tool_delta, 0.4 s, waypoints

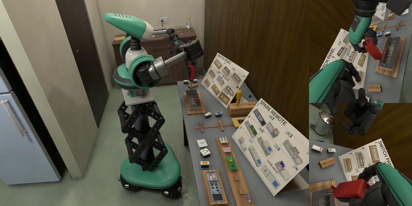R 210 741 1521, 17 97 -19, 69 2 72, 35, tips 19 18 125, 23 69 126, 7 68 125, -10 43 55, -22 42 51. L 145 705 1670, -1 100 0, -77 -1 64, 7, tips 17 -31 106, 18 -63 108, 7 -43 74, -10 -40 66, -21 -39 60. Base. Camera 993, -6 56 83, 99 10 0

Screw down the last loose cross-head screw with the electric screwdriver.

R499501492497500489485t502547480i498477492m499478490r500499500l500500500 L501501500500500500501t500500500i500500500m500500500r500500499l500500500 B500500500
